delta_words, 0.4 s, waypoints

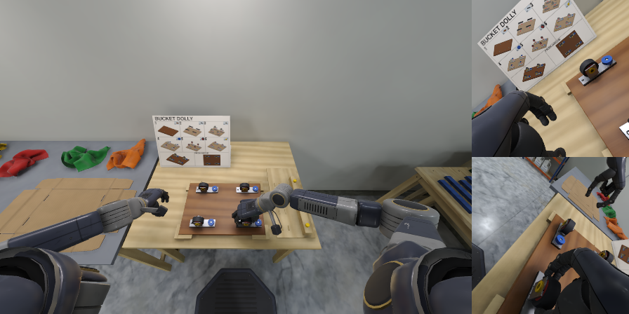R 43 696 242, 0 100 1, -100 0 1, 46, tips 15 15 124, 24 76 125, 6 76 125, -10 43 55, -22 42 50. L -300 619 270, 0 100 0, 0 0 -100, 42, tips 15 -18 124, 24 -75 125, 6 -76 125, -10 -40 66, -21 -40 59. Base. Head 0 49. Camera 757, 0 75 66, 100 0 0

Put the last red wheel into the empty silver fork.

R right 0 open 11t500495500i500507500m500508500r500499502l500499502 L right 0 open 1t500500500i500500500m500500500r500500499l500500500 B500500500 E500500
